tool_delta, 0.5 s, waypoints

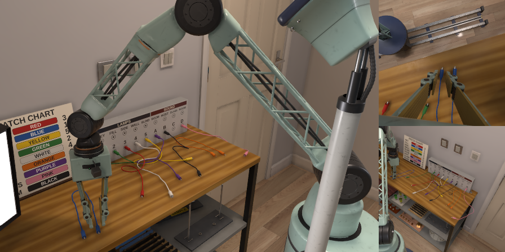R -279 801 955, 5 99 -12, -94 1 -34, 25. Camera 849, 2 43 90, 100 -4 0

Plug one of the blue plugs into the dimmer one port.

R497500521499499500500
